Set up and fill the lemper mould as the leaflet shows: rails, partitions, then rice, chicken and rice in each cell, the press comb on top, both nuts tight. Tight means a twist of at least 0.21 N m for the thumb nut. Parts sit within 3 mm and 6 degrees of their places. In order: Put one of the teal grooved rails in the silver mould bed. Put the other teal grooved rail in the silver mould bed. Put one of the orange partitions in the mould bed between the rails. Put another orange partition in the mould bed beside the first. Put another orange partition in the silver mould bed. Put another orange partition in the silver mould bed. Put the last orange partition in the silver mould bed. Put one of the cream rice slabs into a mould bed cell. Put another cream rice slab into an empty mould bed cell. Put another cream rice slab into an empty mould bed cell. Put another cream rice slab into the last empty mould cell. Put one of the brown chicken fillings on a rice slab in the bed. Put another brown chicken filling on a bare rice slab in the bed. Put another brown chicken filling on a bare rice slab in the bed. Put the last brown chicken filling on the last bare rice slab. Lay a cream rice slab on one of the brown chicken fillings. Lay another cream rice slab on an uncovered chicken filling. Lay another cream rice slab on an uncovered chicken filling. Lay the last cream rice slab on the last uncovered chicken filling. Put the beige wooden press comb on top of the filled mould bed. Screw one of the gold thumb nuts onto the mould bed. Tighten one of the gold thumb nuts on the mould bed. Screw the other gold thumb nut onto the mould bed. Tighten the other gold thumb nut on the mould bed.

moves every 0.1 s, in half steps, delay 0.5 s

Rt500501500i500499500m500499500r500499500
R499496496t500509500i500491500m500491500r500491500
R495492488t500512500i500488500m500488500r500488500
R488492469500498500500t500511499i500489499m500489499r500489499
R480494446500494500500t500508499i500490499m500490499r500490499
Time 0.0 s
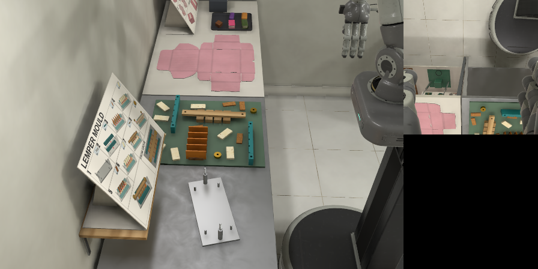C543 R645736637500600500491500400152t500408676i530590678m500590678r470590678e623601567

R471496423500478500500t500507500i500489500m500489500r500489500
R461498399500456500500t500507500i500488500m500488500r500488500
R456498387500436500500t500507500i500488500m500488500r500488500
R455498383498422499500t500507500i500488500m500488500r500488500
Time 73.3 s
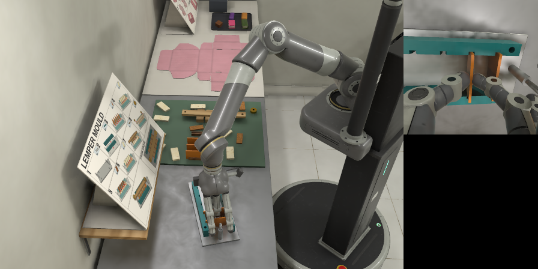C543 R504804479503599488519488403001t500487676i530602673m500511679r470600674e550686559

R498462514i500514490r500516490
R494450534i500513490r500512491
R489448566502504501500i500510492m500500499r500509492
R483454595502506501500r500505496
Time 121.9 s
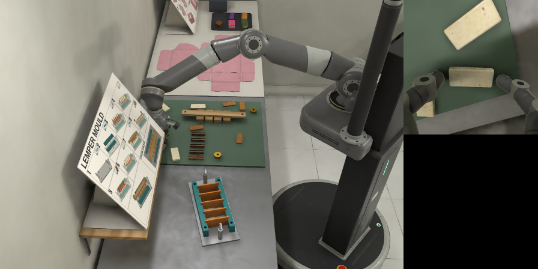C543 R449812565499600498456498410075t500449676i530624657m500547678r470624657e540707586

Ri500492506r500492506
Rt500506500i500492505m500494500r500492505
R500500500t500507499i500492505m500493499r500492505
R500496500i500492505r500492505
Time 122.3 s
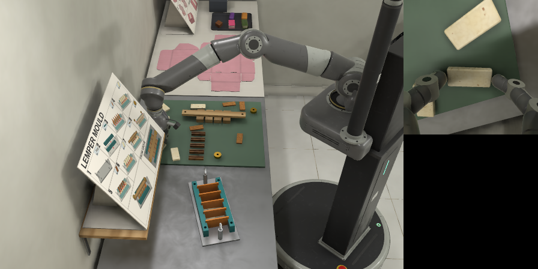C543 R449811565499600498456498410065t500453676i530619661m500541677r470619662e540707586

R500486500i500493504r500493504
R502474501i500494504m500492499r500494503
R513456500
R526442495500502500500e526446518
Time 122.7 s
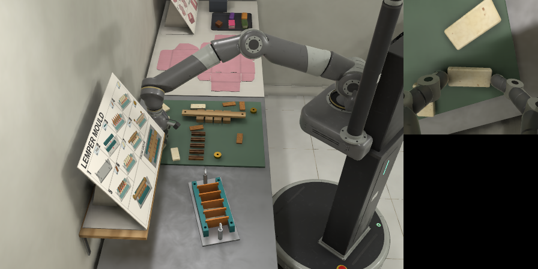C543 R449811565499600498456498410062t500455676i530608669m500540678r470608669e540707586

R556432487500510500500
R585434481500516500500
R602442474500522500500
R610454468499526498500
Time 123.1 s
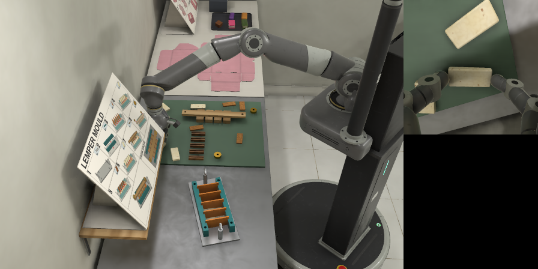C543 R450808565499600498456498410061t500456676i530602673m500540678r470601673e542703586

R610466457499532498500
R609474449499536498500
R601482432501538498500
R589490418501540496500
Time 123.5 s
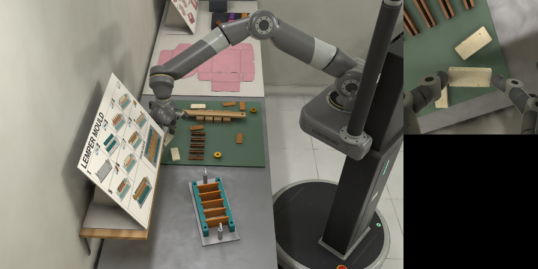C543 R464794562497600498448497415061t500456676i530601674m500540678r470600673e554682590

R570498402499542496500
R551504392499542498500
R532510384498538499500
R518514380501534498500
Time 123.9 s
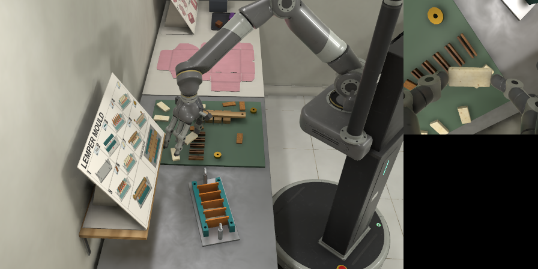C543 R488787551497600498428496430061t500456676i530601674m500540678r470600673e568664586

R508518379501530498500
R499522381500526500500
R496526399498518501500
R494528421498512501500
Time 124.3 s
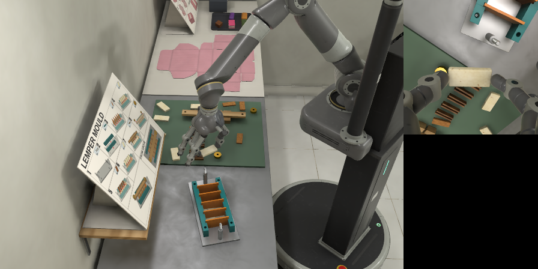C543 R501787529497600499410497456061t500456676i530600674m500540678r470600673e570661572

R496528451
R497524474
R498514491
hold
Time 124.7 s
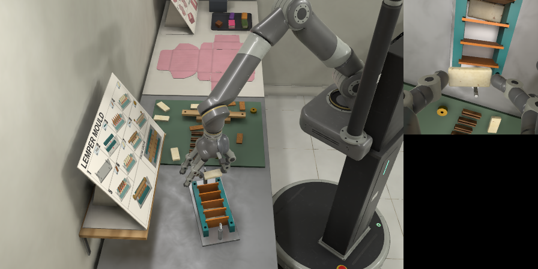C543 R503791503498600500403498477061t500456676i530601674m500540678r470600673e564668557

R502500501
hold
R500500500
R500508500
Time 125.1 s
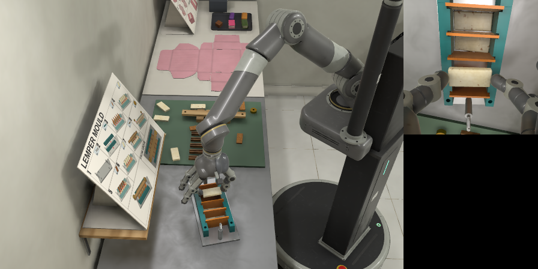C543 R502797493498600500402498481061t500456676i530601674m500540678r470600673e561673552

R502516501
R502524501
R500526500
R500516500
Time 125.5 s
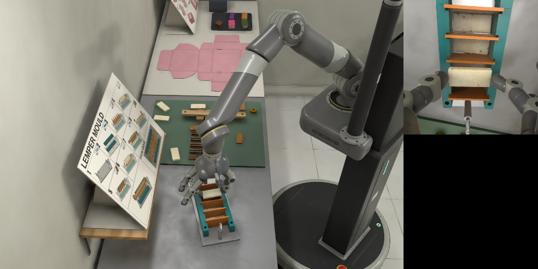C543 R502797493498600499402498481061t500456676i530601674m500540678r470600673e561673552

hold
hold
Rt500504500m500494499
Rt500501500m500498500
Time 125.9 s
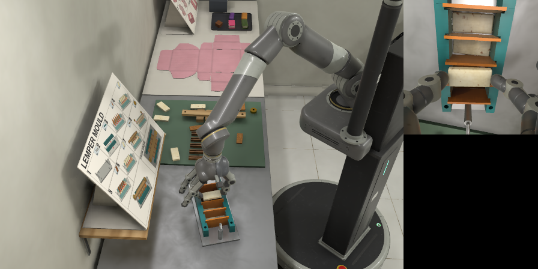C543 R502801493498600499402498481061t500456676i530601674m500540678r470600673e559675551

Rt500499500m500501500
Rt500498500m500502500
Rt500496500m500503500
Rt500495500m500504500
Rt500492500i500512493m500507500r500512493
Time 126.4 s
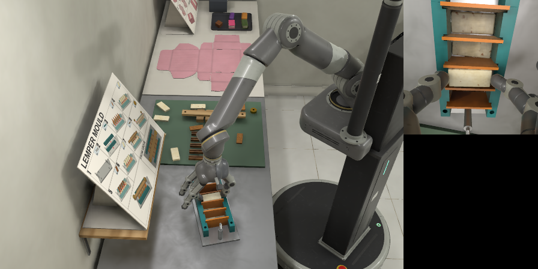C543 R502802493498600499402498481062t500455676i530601674m500541678r470600673e559675551

Rt500493500i500515490r500515491
R500500500t500497500i500519487r500516490
Rt500501500i500512491r500512491
Rt500501500i500510492r500510492
R500498500t500501500r500508494
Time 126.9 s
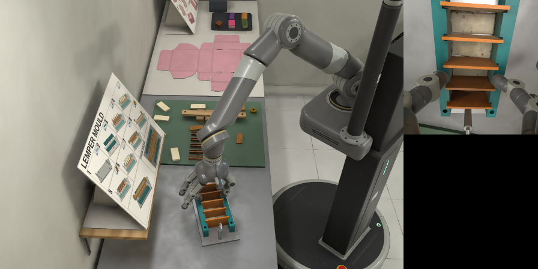C543 R502803493498600499402498481069t500452676i530601674m500544678r470600673e559675551

R500494500
R500488500i500502498
R502484501
R501480502
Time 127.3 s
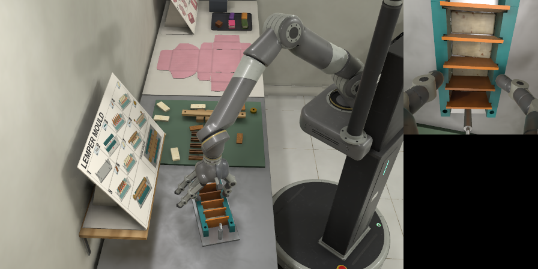C543 R502803493498600499402497481078t500448676i530620661m500549678r470618662e559675551

R497476510
R492478533502492501500
R488484563502480501500e501486546
R479488594500458500500
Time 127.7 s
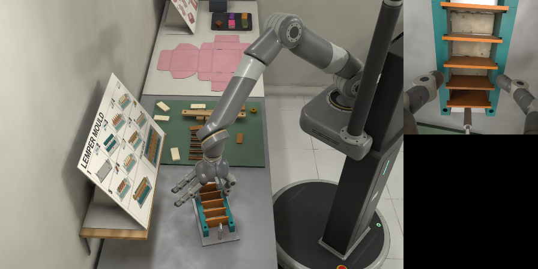C543 R502801493498600499402497481077t500448676i530624658m500549678r470625657e560674551

R470488610498438499500
R467492607501428498500
R462496599501426498500
R457502590500426500500
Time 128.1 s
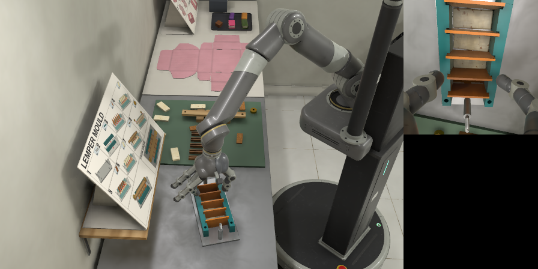C543 R501796498497600500403497476077t500448676i530625657m500549678r470625657e562671557

R452506586500426500500e480530569
R447508580502426501500e475538564
R439518580502426501500
R433528578500428500500
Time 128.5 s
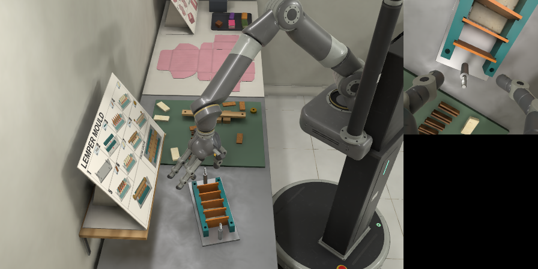C543 R493794523498600498430497429077t500448676i530625657m500549678r470625657e560670574

R433524572500438500500
R437512565502454501500
R453506547502472501500
R469510528499488502500
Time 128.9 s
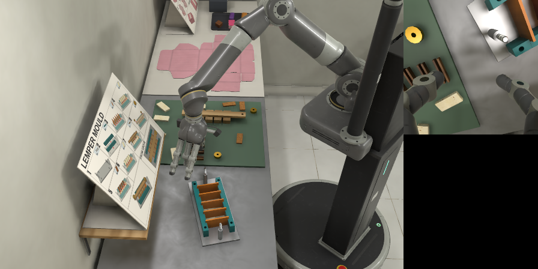C543 R483796539499600497473497404077t500448676i530625657m500549678r470625657e555678588

R483508514501496502500
hold
hold
hold
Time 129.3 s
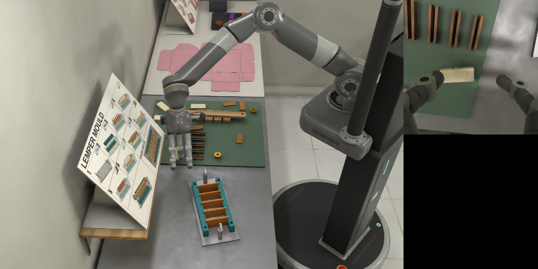C543 R469800555501600497514497401077t500448676i530625657m500549678r470625657e550689594

R499516502
R500532500
R500540500
R500538500
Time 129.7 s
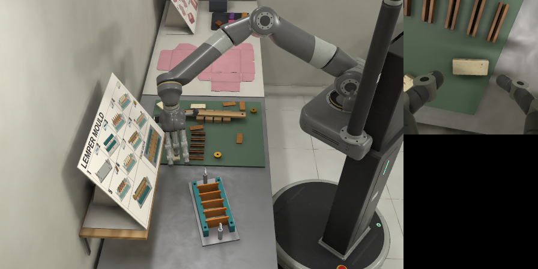C543 R466801557500600498518498402078t500448676i530625657m500549678r470625657e549691594

R500530500
R500520500
R500510500
hold
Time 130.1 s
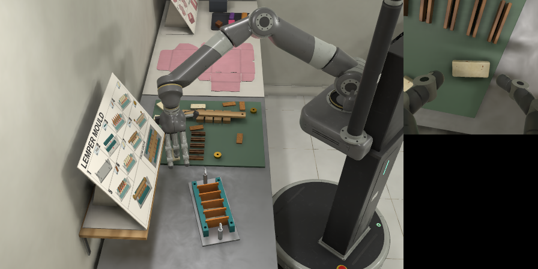C543 R466806557500600498518498402078t500448676i530625657m500549678r470625657e547693594

hold
Rt500509500m500492500
Rt500502500i500499501m500497500
Rt500505500i500495505m500492499r500497503
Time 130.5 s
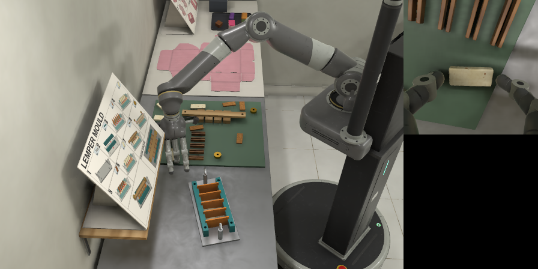C543 R466812557500600498518498402077t500448676i530625657m500549678r470625657e546696594

Rt500506500i500493506m500492499r500493506
R502500501498500499500i500493506r500491508
Rt500507499i500492506m500494499r500492507
Rt500507499i500492506m500494499r500493505
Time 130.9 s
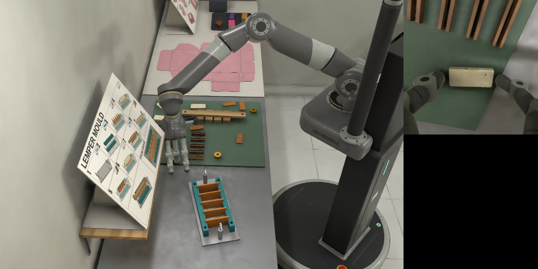C543 R466812557500600498518498402070t500452676i530625657m500545678r470625657e546696594

Ri500492506m500493499r500495504
R500500500i500492505r500496502
R500498500r500495503
R500490500t500506500i500497502r500497502
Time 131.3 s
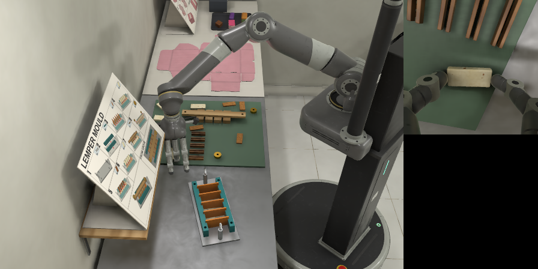C543 R466811557500600498518498402063t500454676i530616665m500540678r470615665e546696594

R500480500i500496502m500493499r500494503
R510474493500504500500
R532476476500510500500
R552466457500526500500i500497501r500495502
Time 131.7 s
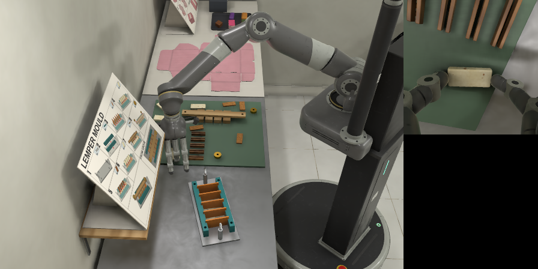C543 R466811557500600497518497402062t500455676i530607670m500540678r470610669e546696594

R567446443500550500500e539432482
R572432433500568500500e546424472
R568432430501576498500
R561440428499580498500
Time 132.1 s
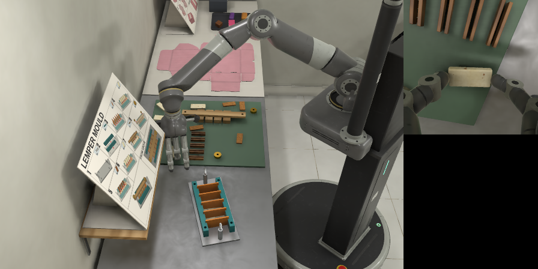C543 R469807555500600497514497401062t500456676i530603672m500540678r470604672e548691594

R554456424499582498500e540444428
R548468420501582498500
R541488410501578498500
R534510406499576498500
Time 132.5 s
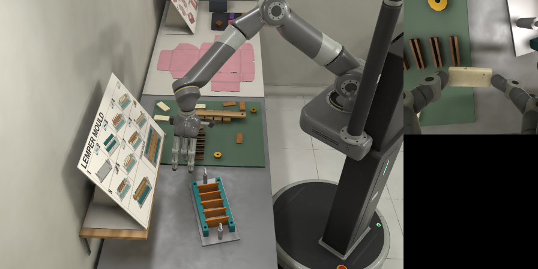C543 R484794541498600498468497405061t500456676i530601673m500540678r470600673e558675587

R528524406498566499500
R523532415500550500500
R517536436500534500500
R506534464500516500500
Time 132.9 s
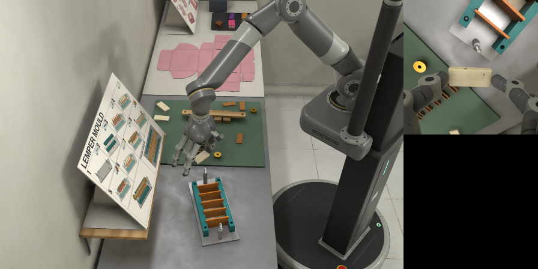C543 R495787523497600499419497442061t500456676i530601673m500540678r470600673e565666572

R504526487
R501512496498500501500
R502502499
hold
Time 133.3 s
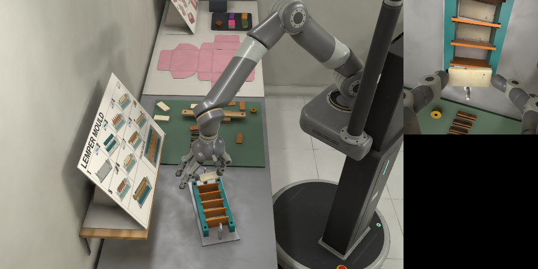C543 R500795504498600500402498480061t500456676i530601673m500540678r470600673e563669558

hold
R500508500
R498516499
R498524499
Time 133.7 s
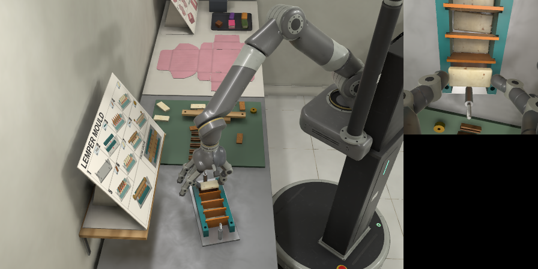C543 R500797503498600499402498481061t500456676i530601673m500540678r470600673e562671557

R500526500
R500516500
hold
R502500501501502502500
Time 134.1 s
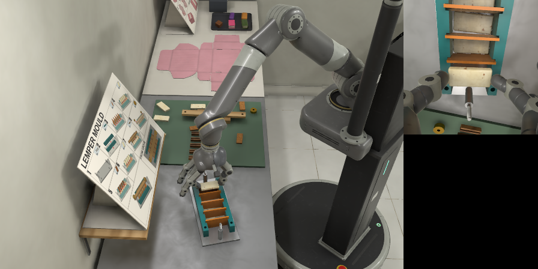C543 R500800503498600499402498481061t500456676i530601673m500540678r470600673e561672557

R502500501
R502500501500500500500
hold
hold
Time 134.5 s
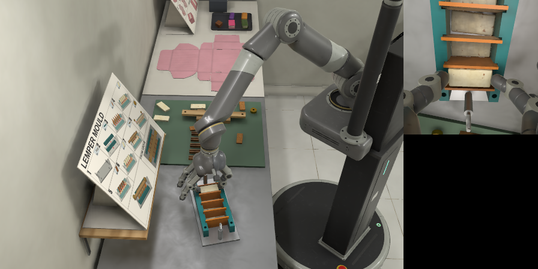C543 R500802503498600499402498481061t500456676i530601673m500540678r470600673e560673556

R500500500t500504499i500499501m500494499
Rt500501500i500499500m500498500
Rt500499500i500500499m500501500
Rt500498500i500501500m500502500
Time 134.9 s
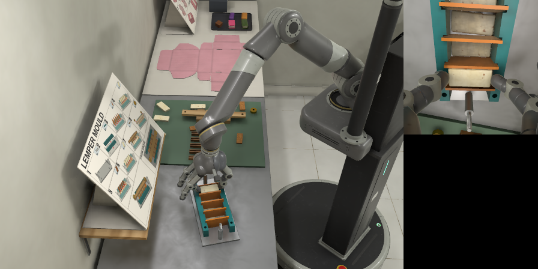C543 R500802503497600500402497481061t500456676i530601673m500540678r470600673e560673556

Rt500496500i500501500m500503500
Rt500495500m500504500
Rt500493500i500511493m500506500r500512494
Rt500493500i500516490r500518489
Rt500496500i500518488r500519488
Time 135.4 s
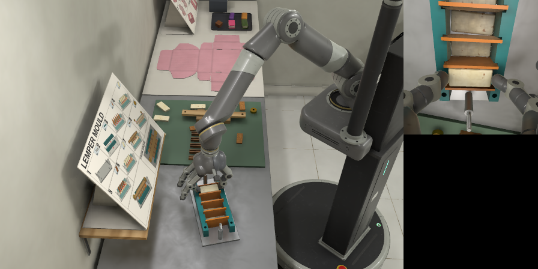C543 R500802503497600500402497481064t500455676i530600673m500542678r470600673e560673556

Rt500499500i500512491m500502500r500513490
Rt500501500i500509493r500508493
R500498500
R500496500r500503497
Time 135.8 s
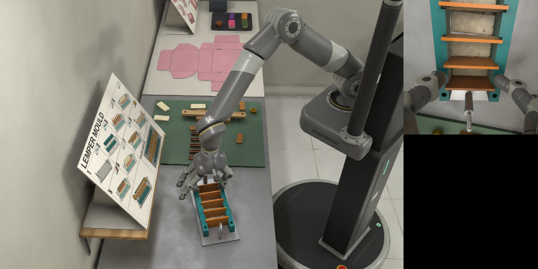C543 R500802503497600500402497481075t500449676i530609668m500547678r470610669e560673556

R500490500i500501499r500503497
R500484500r500503497
R500480500r500503497
R500476500r500503497
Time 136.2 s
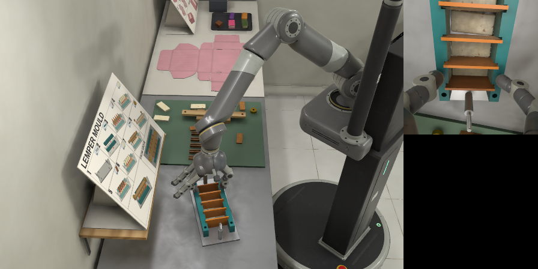C543 R500802503497600500402497481078t500448676i530624658m500549678r470619662e560673556

R499464502r500504496
R500452508r500505496
R498452520r500506495
R497460532
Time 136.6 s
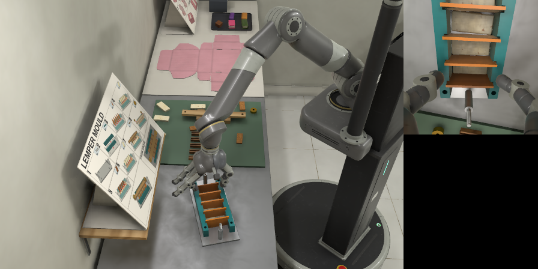C543 R500799503497600500402497481077t500448676i530624657m500549678r470617664e561672556

R495480532r500505496
R497498524r500505496
R498504514r500505496
Rr500504497
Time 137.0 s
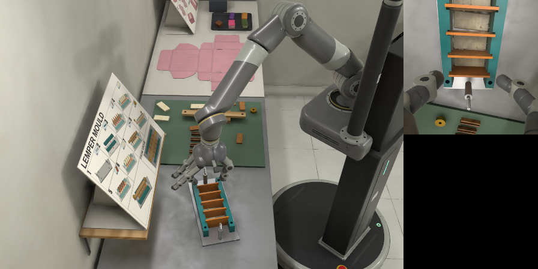C543 R500790505497600499402497481077t500448676i530625657m500549678r470618663e565667559

hold
hold
Rt500498501m500502501
Rt500488503m500512503
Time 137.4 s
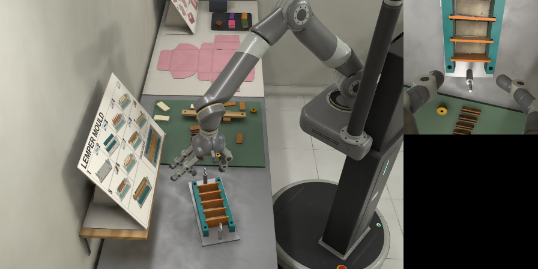C543 R499788510497600499402497481077t500448676i530625657m500549678r470622659e566665562

Rt500478504m500526503
Rt500467501m500531501
Rt500472498m500530497
Rt500481497
Rt500489497
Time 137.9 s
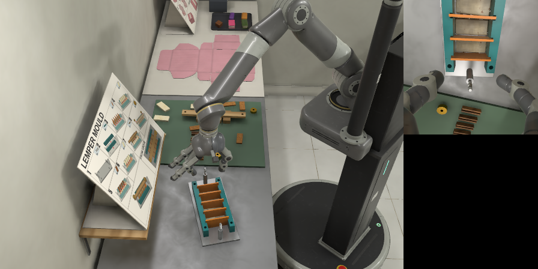C543 R499788510497600500402497481084t500445677i530625657m500552679r470624658e566665562

Rt500492497
Rt500496499
R501498504t500506499m500491500
R499492510t500512500m500488500
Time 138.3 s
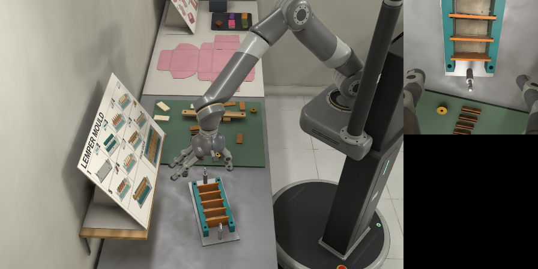C543 R499788510497600500402497481150t500414678i530625657m500587679r470624658e566665562

R495490530m500488500
R494494557t500509499m500489499
R490498585t500508500m500489500
R485496606t500507500m500489500
